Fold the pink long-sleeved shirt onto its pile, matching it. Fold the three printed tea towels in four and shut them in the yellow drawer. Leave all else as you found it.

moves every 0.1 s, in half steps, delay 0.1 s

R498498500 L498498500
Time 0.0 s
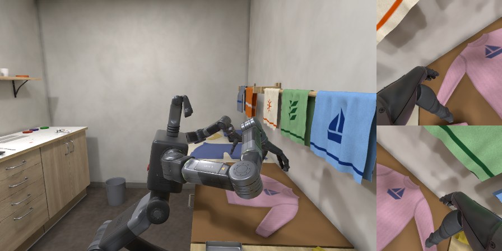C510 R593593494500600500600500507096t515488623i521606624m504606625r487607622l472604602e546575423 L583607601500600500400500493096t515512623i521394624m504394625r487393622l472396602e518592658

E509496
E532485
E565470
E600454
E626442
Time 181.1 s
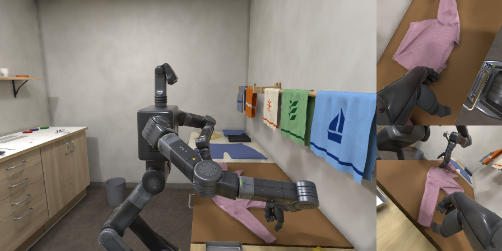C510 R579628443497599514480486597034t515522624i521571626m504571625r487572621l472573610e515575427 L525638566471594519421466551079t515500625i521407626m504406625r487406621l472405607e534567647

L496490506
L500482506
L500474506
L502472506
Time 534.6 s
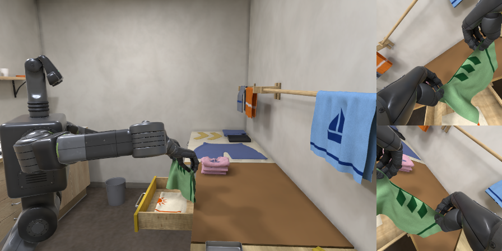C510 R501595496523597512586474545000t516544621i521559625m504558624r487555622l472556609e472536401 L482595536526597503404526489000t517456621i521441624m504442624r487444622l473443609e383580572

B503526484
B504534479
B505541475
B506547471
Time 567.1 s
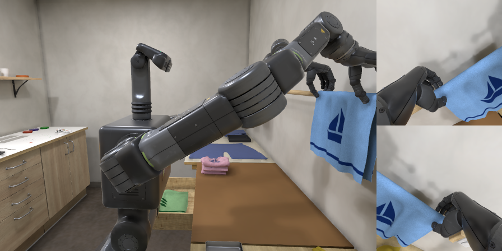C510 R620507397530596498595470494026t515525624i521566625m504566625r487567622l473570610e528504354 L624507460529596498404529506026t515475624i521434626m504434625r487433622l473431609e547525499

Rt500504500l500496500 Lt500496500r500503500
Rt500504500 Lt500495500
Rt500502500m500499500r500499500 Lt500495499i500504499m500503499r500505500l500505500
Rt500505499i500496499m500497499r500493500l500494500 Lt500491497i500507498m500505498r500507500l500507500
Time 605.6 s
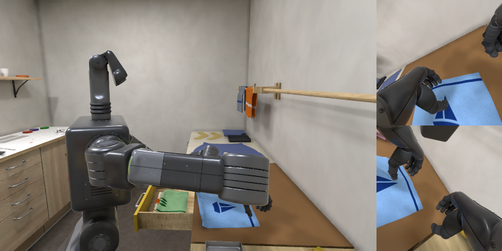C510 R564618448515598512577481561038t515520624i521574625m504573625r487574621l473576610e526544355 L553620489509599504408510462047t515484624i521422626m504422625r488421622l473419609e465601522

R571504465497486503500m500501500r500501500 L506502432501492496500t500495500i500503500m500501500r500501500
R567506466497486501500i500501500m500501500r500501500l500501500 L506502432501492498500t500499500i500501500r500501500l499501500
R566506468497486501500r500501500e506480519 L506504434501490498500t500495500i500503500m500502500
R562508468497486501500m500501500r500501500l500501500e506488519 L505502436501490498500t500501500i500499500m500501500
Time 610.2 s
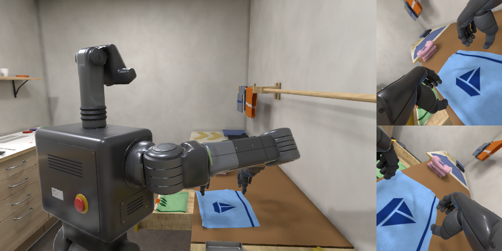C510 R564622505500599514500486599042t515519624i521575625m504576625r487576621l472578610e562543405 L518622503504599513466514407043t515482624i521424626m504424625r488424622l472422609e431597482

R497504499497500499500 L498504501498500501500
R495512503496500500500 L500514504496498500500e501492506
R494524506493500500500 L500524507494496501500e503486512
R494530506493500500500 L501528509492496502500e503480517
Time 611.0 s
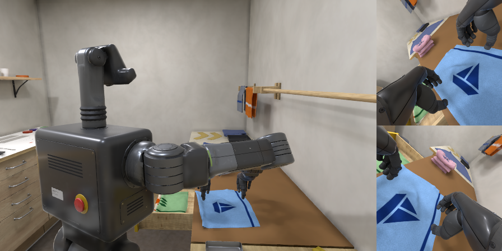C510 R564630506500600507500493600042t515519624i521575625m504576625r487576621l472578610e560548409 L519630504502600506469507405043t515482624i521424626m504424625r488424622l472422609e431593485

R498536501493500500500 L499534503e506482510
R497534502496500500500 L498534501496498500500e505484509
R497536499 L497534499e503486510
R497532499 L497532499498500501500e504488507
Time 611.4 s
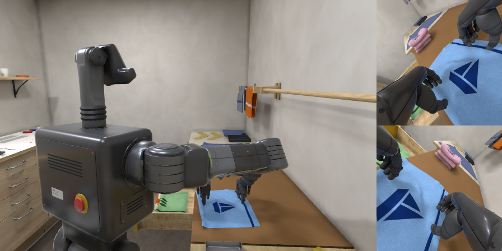C510 R564637506500600501499499600042t515519624i521575625m504576625r487576621l472578610e558552413 L520637505501600501471502404043t515482624i521424626m504424625r488424622l472422609e432590487

R497526499 L497528499e505490504
R497520499 L497520499e505492504
R497510499 L497510499e504494502
hold
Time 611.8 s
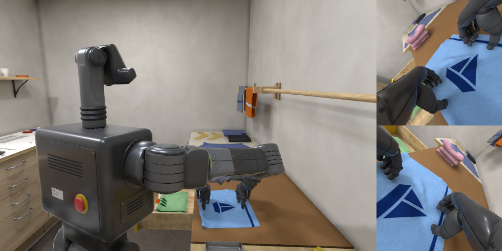C510 R564643507500600501499499600042t515518624i521575625m504575625r487576621l472578610e557557414 L520643505500600501471501404043t514483624i521424626m504424625r488424622l472422609e433588489

Rt500500501i500501500 Lt501500500
hold
Li501500500
hold
hold
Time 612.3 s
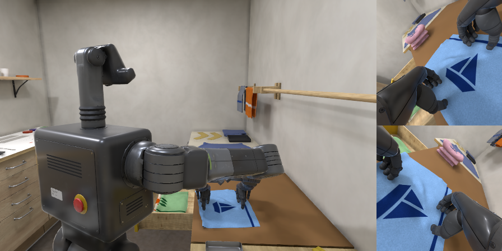C510 R564642507500600501499499600042t515518625i521575625m504575625r487576621l472578610e557557415 L519643505500600501471501404043t515482624i521424626m504424625r488424622l472422609e433587489

Rt501504500i500499500m500499500r500496500l500496500 Lt501497500i500502500m500501500r500504500l500504500
Rt501511498i500495499m500497499r500494500l500495500 Lt501489499i500506499m500503500r500506500l500506500e501496502
Rt501518496i500491498m500496499l500495500 Lt502482497i499510498m500505499
Rt501518496i500491499m500495499r500497500l500497500 Lt502480496i499511498m500505499r500504500l500504500
Rt501508499i500495500m500497500r500498500l500497500 Lt501489497m500505499r500504500l500504500
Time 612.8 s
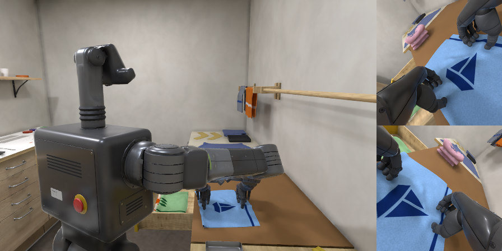C510 R564643506500600501499499600031t515526623i521571624m504573624r487571621l472573610e557557415 L520643505500600501471501404031t515474623i521430625m504427625r488429622l472427609e433586489

Rt500499501m500498501r500497500l500496500 Lt500499500i500503500m500503500r500505500l500505500
Rt500495502m500499501r500496500l500496500 Lt499505502i501500501m500502501r500505500l500505500
Ri500500501r500496500l500496500 Lt499506502
Rt500496501r500498500l500498500 Lt499505502i500499501l500501500
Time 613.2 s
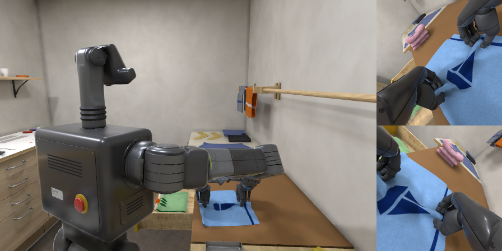C510 R564643507500600502499498600020t516533622i521567624m504569625r487567621l472569610e557557415 L520643505500600501471501404017t516466622i521435624m504431624r488434622l472432609e433586490

Rt499494501i500502500m500501500r500502500l500502500 Lt499506501i500497500m500499500r500497500l500497500e502492503
Rt499492501i500504500m500502500r500506500l500506500 Lt499508502i500494501m500497501r500494500l500494500
Rt499492501r500506500l500507500 Lt500508501i500494501r500493500l500493500
Rt500492502i500504501m500502501 Lt500508501i500494501m500497501
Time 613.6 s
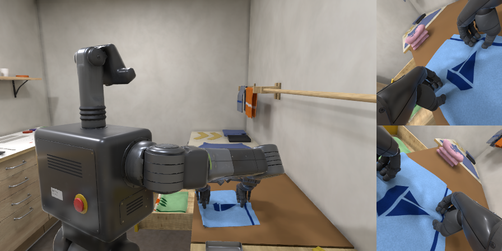C510 R564643507500600502499498600025t515529623i521568625m504570625r487568621l472570610e557557414 L520643505500600501471501404024t515471623i521433625m504431625r488433622l472431609e433585490

Rt500492502i500503501 Lt500507501
Rt500492502i500503501 L497504499t500506500i500496500
Rt500493501m500501500 Lt500505500m500498500
Rt500498501i500498500m500498500r500498500l500498500 Lt500498500i500501500m500501500r500505500l500505500
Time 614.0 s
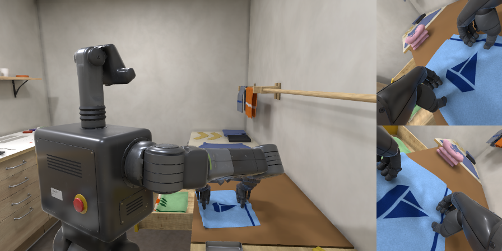C510 R564642507500600502499498600033t515524624i521572626m504572626r487572621l472574610e557557415 L520643505500600501471501404033t515477624i521429625m504429625r488428622l472426609e433585490

Rt500499500 Lt501490499i500505500m500502500r500506500l500506500
Rt500503499i500497499r500496500l500496500 Lt501482497i500509499m500504499
Rt501509498i500495499m500498499r500494500l500494500 Lt502480495i500510498m500505499
Rt501514497i500493499m500497499 Lt501485496i500509498m500505499r500502500l500503500
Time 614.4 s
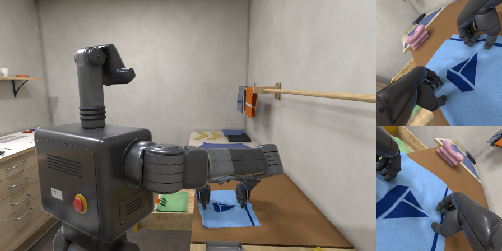C510 R564642507500600501499499600031t515524624i521570625m504570626r487569621l472572610e557557415 L520643505500600501471501404023t515469623i521432625m504431625r488434622l472431609e433585490

R498506497t502519495i500491498m500495498 Lt501493498m500504500r500503500l500504500
Rt501515496i500492498l501498500 L496502498t500496499i500505499m500504500r500504500
Rt501510497i500493498m500496499r500498500l501497500 Lt500498500r500504500l500503500
Lt499502501i500501500l500503500
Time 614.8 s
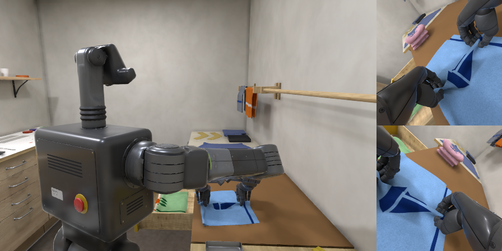C510 R564643507500600502499498600009t516540620i521563624m504565624r487564621l472567610e557557415 L520643505500600501471501404003t517456620i521440623m504437624r488437622l473435609e433585490

Rt501507498i499493499m500497500r500498500l500498500 Lt500498500i500503500m500502500r500503500
Rr500498500l500498500 Lt500499500l500502500
Rt501508498i499492499m500497500r500498500 Lt500495499i500505499m500503500
Ri500491498r500498500l500498500 Lt500493498i500506499m500503500r500502500l500502500
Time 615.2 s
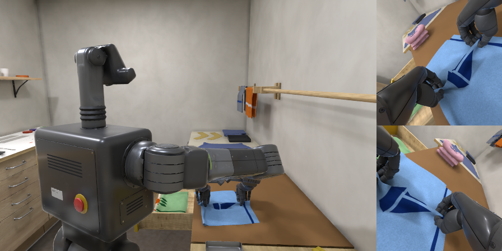C510 R563643507500600502499498600007t516541621i521563624m504563624r487562621l473564610e557557415 L520643505500600501471501404002t517456620i521441624m504439624r488440622l473438609e433585490

R500504496t500507498i500493498m500497500r500497500l500498500 Li500506498m500503499l500502500
Ri500493498m500497500r500497500l500497500 L496504498t500492497i499507498m500504499r500502500l500502500
Rt500507498 Lr500502500l500502500
Ri500492498m500497500r500498500l500498500 Li499508498
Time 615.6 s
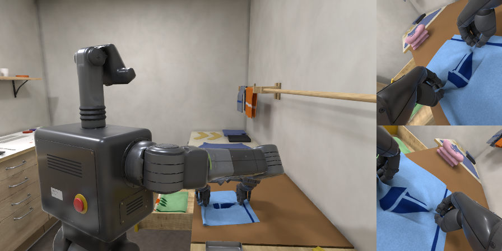C510 R563643507500600502499498600000t517545620i521559624m504560624r487559621l473561610e557557415 L520643505501600501471501404000t517456621i521441624m504440624r488442622l473440609e433585490

Rt500507497m500497499l500498500 Lt501491497
Rt500508497i500491497m500496499r500498500 Lm500503499l500501500
Rr500498500l500498500 Li500509497m500504499r500501500
Ri499491497 Lt501490496r500502500l500501500
Ri499490497 Ll500501500
hold
Rt500509497m501496499r500499500
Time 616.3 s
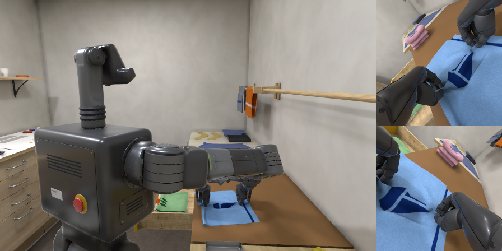C510 R563643507500600502499498600000t517545621i521559625m504559625r487555622l472557610e557557415 L520643505501600501471501404000t517456621i521441625m504441624r488445622l473443609e433585490

hold
Rt500510496l500499500
Ri500489497r500499500
hold
Rm500495498
R497502495t500511495r500499500l500499500 L496500498500500500500
R497496495 L496494498
R499486494500500500500i499489496 L496484498503500501500
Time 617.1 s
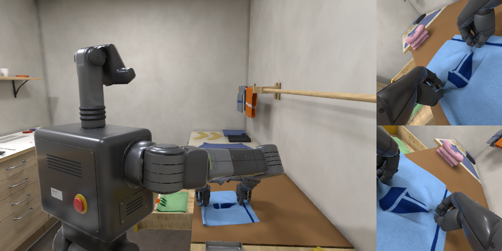C510 R564643507500600502499498600000t518544622i522558625m504558625r487554622l472556610e557557414 L520643505501600501471501404000t517456621i521441625m504441624r488445622l473443609e433585490

R500476496502500499500 L496474498504500500500m501504499
R498466497504500500500 L496466498l500501500
R496464498504500500500 L495464499503502498500
R496464498504500500500 L497466499503502498500t500489496i499510497m500504498e500482512
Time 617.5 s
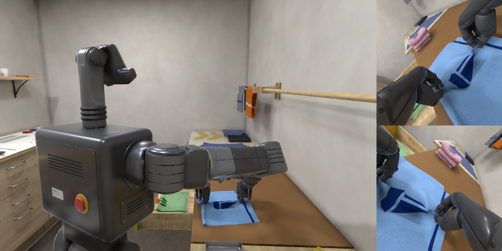C510 R564639506500600503499497600000t518544622i521558625m504558625r487553622l472555610e558554413 L519638504501600503471503404000t517456621i521441625m504442625r488445622l473444609e433584491

R497466499504500500500 L497466499
R497464499504500500500 L497466499504500500500r500501500
R499466498504500500500 L496466498504500500500t501488495i500511496m500505498l500501500
R499464498504500500500 L496466498504500500500
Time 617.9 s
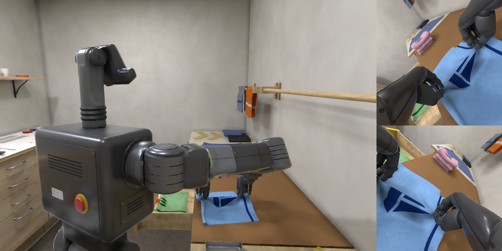C510 R564632506500600507499493600000t518544622i521558625m504558625r487553622l472555610e560550410 L519632505502600506471506405000t516456622i520441625m504442625r488446622l473444609e433581493

R496466498504500500500e505480492 L497466499503500498500
R496466498504500500500e504476491 L497466499503502498500r500501500
R496468498 L497470499503502498500
R499472498503500501500 L497474499
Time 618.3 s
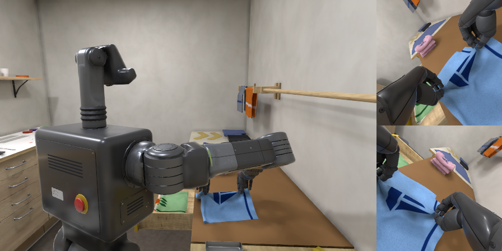C510 R564626506500600509499491600000t518544622i521558625m504558625r487553622l472555610e561546408 L519626505503600508470509405000t517456622i521441625m504442625r488447622l473445609e432579494

R497480499 L497480499503500498500
R497486499
L497494499
R497496499
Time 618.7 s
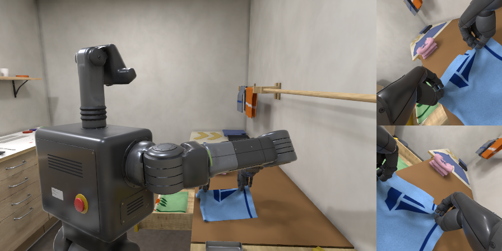C510 R564623506500599510499490599000t518544622i521558625m504558625r487553622l472555610e562544407 L519623505504599510470511405000t517456622i521441625m504443625r488447622l473445609e432578495

hold
hold
R497498499502500499500
hold
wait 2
